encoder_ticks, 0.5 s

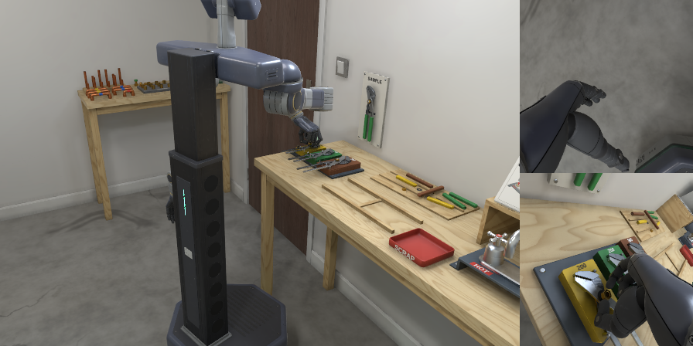R joints -18 77 -96 47 59 -107 139, 515 25 896, 1 -4 -100, 28 -96 4, 11, tips 17 28 107, 18 64 108, 7 45 62, -10 42 56, -22 42 51. L joints 90 11 -5 32 2 -35 -7, 107 469 495, -9 -47 -88, -15 -87 48, 96, tips 15 12 123, 21 -106 124, 4 -106 125, -13 -107 122, -28 -104 102. Torso joints 614. Base. Camera -948 -1185 1612, 63 66 -41, 72 -69 0
1845,2919,956,2583,2717,832,3632,11,17,28,107,18,64,108,7,45,62,-10,42,56,-22,42,51,3073,2176,1991,2414,2074,1650,1971,96,15,12,123,21,-106,124,4,-106,125,-13,-107,122,-28,-104,102,614,0,0,2048

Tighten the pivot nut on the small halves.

2026,2964,836,2923,2586,1051,3367,10,18,30,106,18,65,108,7,44,73,-10,40,62,-21,39,59,3073,2177,1991,2411,2074,1652,1971,96,15,12,123,21,-106,124,4,-106,125,-13,-107,122,-28,-104,102,615,0,0,2048
